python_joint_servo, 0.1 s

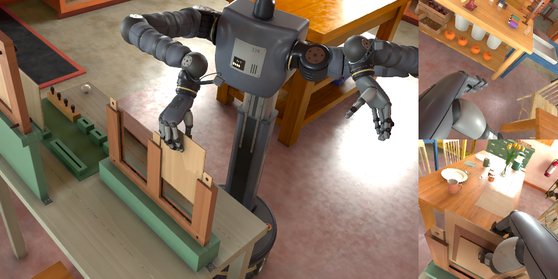R joints 102 15 -88 87 63 -75 94, 620 55 396, 10 32 -94, 98 -19 4, 10, tips 16 34 124, 21 59 126, 4 59 125, -13 57 122, -28 58 109. L joints 54 111 -18 137 75 -98 161, 374 471 515, 84 5 -55, 25 -92 31, 96, tips 15 12 123, 21 -106 124, 4 -106 125, -13 -107 122, -28 -104 102. Torso joints 837. Base. Camera 1399 510 1194, -69 -33 -65, -51 86 10
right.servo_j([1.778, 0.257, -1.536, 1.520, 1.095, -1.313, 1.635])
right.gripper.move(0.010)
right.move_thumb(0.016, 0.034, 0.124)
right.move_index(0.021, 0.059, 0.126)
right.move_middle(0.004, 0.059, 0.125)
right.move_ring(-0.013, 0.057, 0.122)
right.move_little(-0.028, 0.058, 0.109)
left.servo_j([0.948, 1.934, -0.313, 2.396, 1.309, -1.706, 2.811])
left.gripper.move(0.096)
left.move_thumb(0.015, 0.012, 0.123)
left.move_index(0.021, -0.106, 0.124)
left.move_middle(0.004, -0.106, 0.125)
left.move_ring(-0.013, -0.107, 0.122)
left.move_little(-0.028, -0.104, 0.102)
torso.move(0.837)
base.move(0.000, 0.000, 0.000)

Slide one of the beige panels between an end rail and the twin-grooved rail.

right.servo_j([1.734, 0.263, -1.577, 1.547, 1.043, -1.275, 1.680])
right.gripper.move(0.000)
right.move_thumb(0.015, 0.048, 0.119)
right.move_index(0.021, 0.050, 0.123)
right.move_middle(0.005, 0.056, 0.124)
right.move_ring(-0.012, 0.054, 0.121)
left.servo_j([0.949, 1.935, -0.312, 2.396, 1.311, -1.706, 2.810])
